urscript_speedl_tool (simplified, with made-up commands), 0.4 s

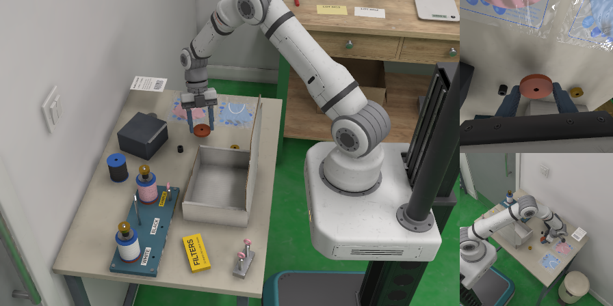R -91 1130 1282, 8 91 -42, 98 -1 19, 54. Base. Camera 1182, 0 70 72, 100 0 0

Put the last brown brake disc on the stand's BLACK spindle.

speedl(in_tool([-0.219, -0.134, -0.070, -0.30, 0.00, -0.66]), a=5)
rq_move(151)
set_base([0.000, 0.000, 0.000])
